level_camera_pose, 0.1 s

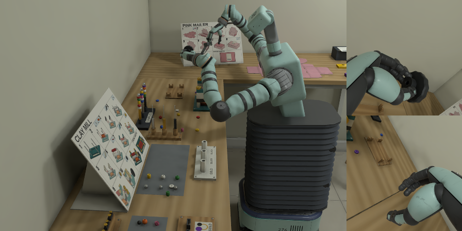R 236 557 2176, -1 100 0, -94 -1 -33, 40, tips 13 13 105, 20 66 106, 5 65 105. L 68 520 1867, 10 4 99, 99 -2 -10, 14, tips 13 -28 103, 20 -56 105, 5 -55 105. Base. Camera 783, -1 43 90, 100 2 0
R559639794499600500406499467040t500500500i500500500m500500500 L517630717510504599599498490014t500500500i500500500m500500500 B500500500

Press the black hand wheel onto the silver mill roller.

L514627715510492599599498490000t502483494i499509498m500509497
